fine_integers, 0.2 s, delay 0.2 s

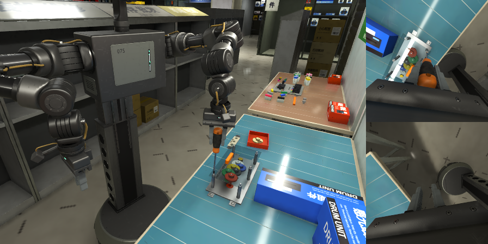R 391 -390 180, 0 0 -100, -100 0 0, 24. L 573 45 233, 1 -2 -100, -81 -58 0, 32. Base. Camera 979 -535 661, -64 63 -45, 70 72 2
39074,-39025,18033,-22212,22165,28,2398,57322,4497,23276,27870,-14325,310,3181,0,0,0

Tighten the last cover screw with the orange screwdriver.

39071,-39009,18051,-22212,22166,24,2398,57288,4549,22725,29701,-10033,258,127,1,0,0
